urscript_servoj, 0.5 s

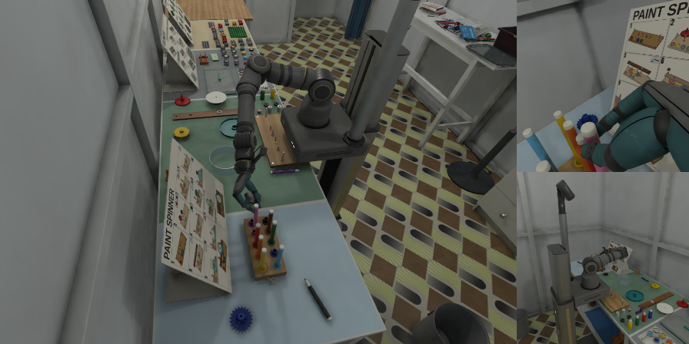R joints 15 74 73 98 -57 5 51, 408 450 180, -45 74 -50, 85 52 0, 3, tips 13 28 104, 13 50 105, 6 37 55. Torso joints 573. Base. Camera 524 905 858, -17 -65 -74, -98 20 5
servoj([0.2625, 1.2947, 1.2684, 1.7151, -0.9943, 0.0873, 0.8900])
rq_move(245)
set_thumb([0.013, 0.028, 0.104])
set_index([0.013, 0.050, 0.105])
set_middle([0.006, 0.037, 0.055])
set_torso([0.573])
set_base([0.000, 0.000, 0.0000])

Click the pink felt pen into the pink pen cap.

servoj([0.2409, 1.2912, 1.1995, 1.7239, -1.0106, 0.0165, 0.8770])
rq_move(255)
set_thumb([0.014, 0.033, 0.103])
set_index([0.014, 0.045, 0.104])
